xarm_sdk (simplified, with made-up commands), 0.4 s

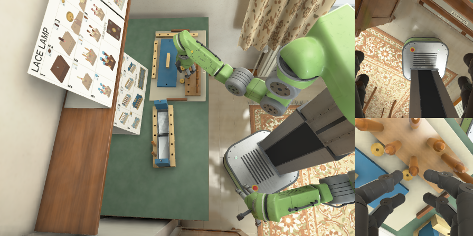R 291 -612 124, 0 1 -100, -26 97 0, 26, tips 18 -21 147, 18 21 147, -18 21 147, -18 -21 147. L 372 118 178, 0 0 -100, 0 -100 0, 126, tips 18 74 147, 18 -74 147, -18 -74 147, -18 74 147. Base. Camera 559 -8 1213, -9 -33 -94, -88 46 -8
right.set_servo_cartesian([290.7, -611.7, 124.1, 179.8, 0.3, -165.0])
right.set_gripper_position(177)
right.move_thumb(18.3, -21.1, 147.0)
right.move_index(18.4, 21.1, 146.9)
right.move_middle(-18.4, 20.7, 146.6)
right.move_ring(-18.4, -20.8, 146.6)
left.set_servo_cartesian([372.5, 118.4, 177.7, -180.0, 0.2, 0.0])
left.set_gripper_position(850)
left.move_thumb(18.4, 74.0, 146.6)
left.move_index(18.4, -74.1, 146.5)
left.move_middle(-18.4, -74.1, 146.5)
left.move_ring(-18.4, 74.1, 146.5)
base.move(0.0, 0.0, 0.0)

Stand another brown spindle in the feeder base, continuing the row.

right.set_servo_cartesian([291.7, -610.3, 82.8, 179.9, 0.3, -165.1])
right.set_gripper_position(176)
right.move_thumb(18.3, -20.9, 146.2)
right.move_index(18.4, 21.2, 146.8)
right.move_middle(-18.4, 20.0, 146.5)
right.move_ring(-18.4, -20.1, 146.5)
left.set_servo_cartesian([372.5, 118.4, 177.3, -180.0, 0.1, 0.0])
base.move(-0.1, 0.0, 0.0)
